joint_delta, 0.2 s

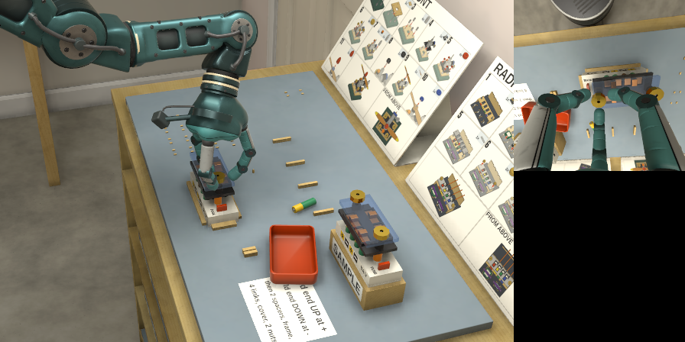R joints 16 41 43 -29 -112 -47, 507 -171 942, 0 0 -100, 89 46 0, 31, tips 0 -24 152, 20 12 152, -21 12 153. Torso joints 835. Base. Camera -174 -954 1737, 56 57 -61, 72 -69 2

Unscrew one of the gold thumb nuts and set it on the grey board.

R500505488500504501501t500500500i500500500m500500500 B500500500
